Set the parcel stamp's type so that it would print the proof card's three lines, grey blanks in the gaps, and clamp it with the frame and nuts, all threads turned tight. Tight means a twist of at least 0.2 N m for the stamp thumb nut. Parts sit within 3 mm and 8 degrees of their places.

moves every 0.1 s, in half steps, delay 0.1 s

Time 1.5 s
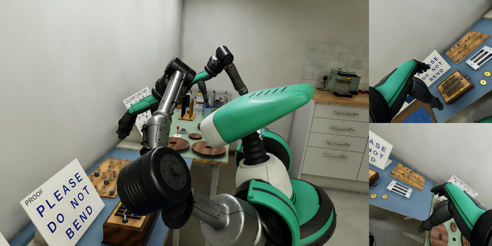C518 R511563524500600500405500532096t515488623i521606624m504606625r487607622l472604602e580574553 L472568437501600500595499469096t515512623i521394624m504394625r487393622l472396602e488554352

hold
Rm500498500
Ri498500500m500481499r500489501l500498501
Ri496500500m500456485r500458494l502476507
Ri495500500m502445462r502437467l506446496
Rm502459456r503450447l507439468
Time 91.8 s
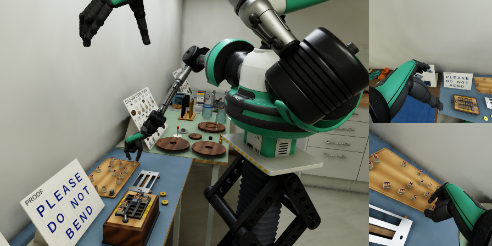C518 R450634539503600500403503526009t515530625i515564625m507544574r490540566l479539560e513522573 L463501396489594533594499533096t515512623i521394624m504394625r487393622l472396602e539507340

R496506527
R497502513
R499502504
hold
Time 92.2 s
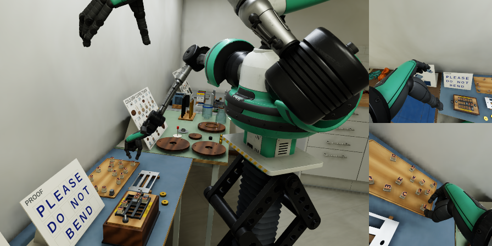C518 R448636547502600501404502526009t515530625i515564625m507544574r490540566l479539560e513522573 L463501396489594533594499533096t515512623i521394624m504394625r487393622l472396602e539507340

R500500500
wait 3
R498506499
R497516498500500503500
R498522499
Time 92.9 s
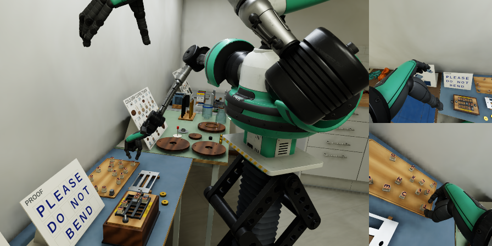C518 R448637547502600501404501526009t515530625i515564625m507544574r490540566l479539560e513522573 L463501396489594533594499533096t515512623i521394624m504394625r487393622l472396602e539507340

R500524500
R500518500
R500512500t500504500i500499501
R500506500t500506500i500497501
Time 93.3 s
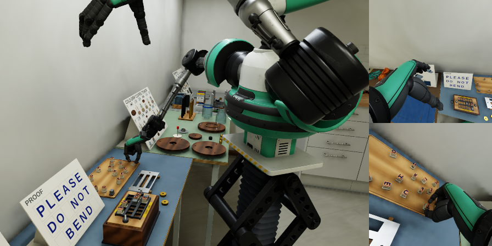C518 R448642547501600501404500526009t515530625i515564625m507544574r490540566l479539560e512527573 L463501396489594533594499533096t515512623i521394624m504394625r487393622l472396602e539507340

Rt500506499i500496500
Rt500506500i500493500
Rt500503499i500496499
Rt501507498i501492498m500500498r500500499l500500499
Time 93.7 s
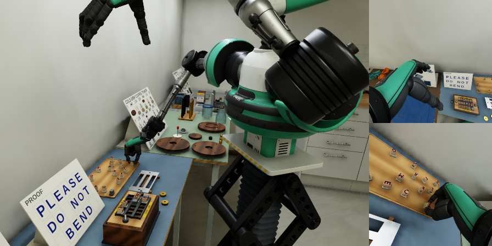C518 R448643547500600501404500526003t515534625i515562626m507544574r490540566l479539560e512527572 L463501396489594533594499533096t515512623i521394624m504394625r487393622l472396602e539507340

Rt501511496i502489496m500500497r500500497l501500497
Rt501513496i502488496m500500497
R500496500t501513496i502487496m500500497r500500497l501501497
R500484500m500500497r500500497l501500497
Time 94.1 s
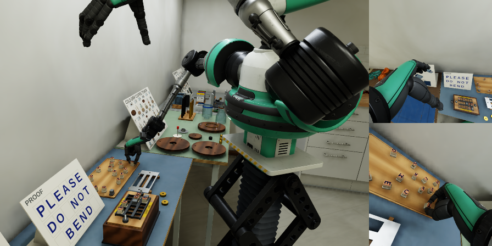C518 R448643547500600501404500526002t515535624i516560626m507544572r490540563l479539557e512527572 L463501396489594533594499533096t515512623i521394624m504394625r487393622l472396602e539507340

R500470497500498500500m500500497l500500498
R495456481502492501500t502513496m500500497r500500497l500500498
R490446458504486501500
R485442429506476502500m500500497r500501497l500501498
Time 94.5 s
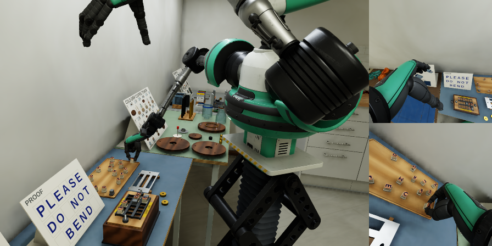C518 R447635544500600502403499523002t515535625i515560626m507544568r490540560l479539554e513522573 L463501396489594533594499533096t515512623i521394624m504394625r487393622l472396602e539507340

R486444405508466503500
R492448394509458502500m500500497l500501498
R499450395510454500500m500500497r499501499
R507454398510450500500
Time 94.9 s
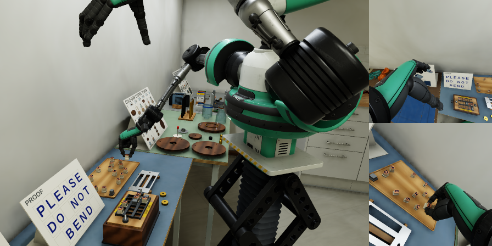C518 R444625527498600507400498500002t515535625i515560626m507544565r490541558l479540552e512522573 L463501396490594533594499533096t515512623i521394624m504394625r487393622l472396602e539507340

R513458400510446500500
R517460401511442499500m500501499r500501499l500501499
R522464405511440496500
R525468410511438496500
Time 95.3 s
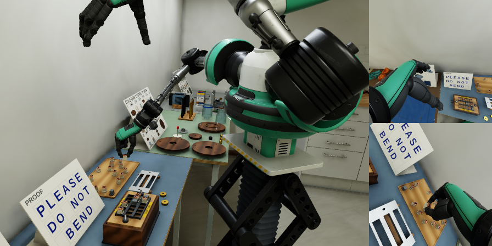C518 R447616505494599513408500462002t515535625i515560626m507544563r490542557l478541551e511526572 L463501396489594533594499533096t515512623i521394624m504394625r487393622l472396602e539507340

R527470412511436496500
R526474413512434494500
R526478416515432491500e464548471
R526484419516430490500e457552461
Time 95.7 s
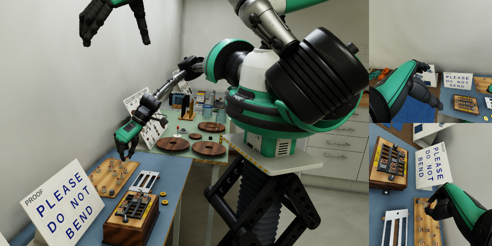C518 R452609486491598518436509424003t515535625i515560626m507545562r490542556l478542551e506534569 L463501396489594533594499533096t515512623i521394624m504394625r487393622l472396602e539507340

R525486420514428488500
R525492423513426487500
R521494425514426486500
R520498427517426485500
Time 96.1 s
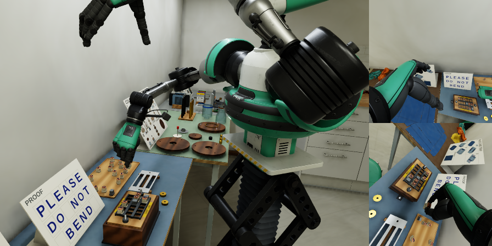C518 R458607469489597524485522404003t515535625i515560626m507545562r490542556l478542551e496546558 L463501396489594533594499533096t515512623i521394624m504394625r487393622l472396602e539507339

R519502428515424484500
R516506428517424482500
R515510430517424482500
R514514432515424481500
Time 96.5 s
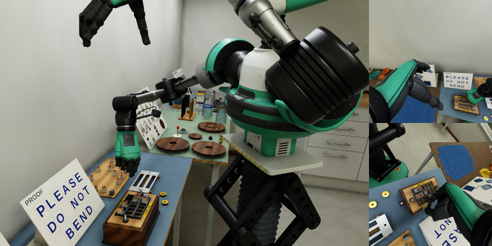C518 R461607453487595528541531414003t515535625i515560626m507545562r490542556l478542551e484555537 L463501396489594533594499534096t515512623i521394624m504394625r487393622l472396602e539507339

R511518435516424480500
R510522436516428480500
R509526438513434480500
R507528447510446485500
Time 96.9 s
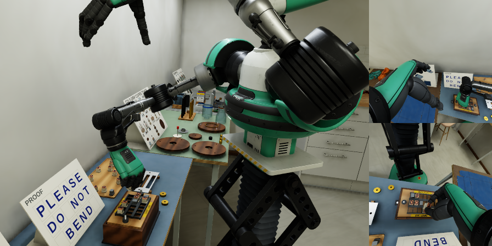C518 R464611439485594532584529454003t515535625i515560626m507545562r490542556l478542551e477557509 L463501396489594533594499534096t515512623i521394624m504394625r487393622l472396602e539507340

R505528458509460489500
R503524474505478494500
R501518486501490498500
R499512494
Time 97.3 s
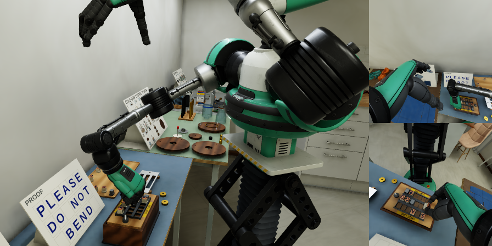C518 R465617430484593533596522484003t515535625i515560626m507545562r490542556l478542551e478556490 L463501396489594533594499533096t515512623i521394624m504394625r487393622l472396602e539507339

hold
R500502500
R501500498
hold
